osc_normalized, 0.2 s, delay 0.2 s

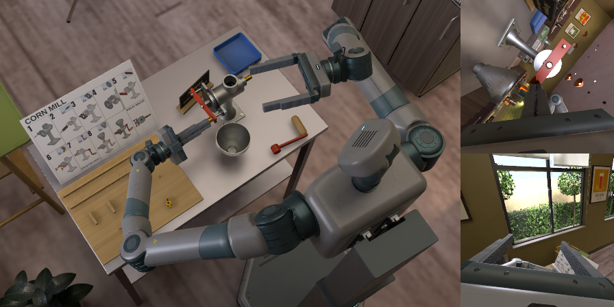R 374 130 681, 28 96 -9, 92 -29 -27, 128. L 575 178 184, 11 -99 0, 70 7 71, 3. Camera -206 607 1920, 34 -23 -91, -50 -86 4

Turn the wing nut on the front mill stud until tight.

[0.000, 0.003, 0.000, 0.000, 0.000, 0.000, -1.00, -0.013, -0.001, 0.000, 0.000, 0.000, 0.000, 0.32]
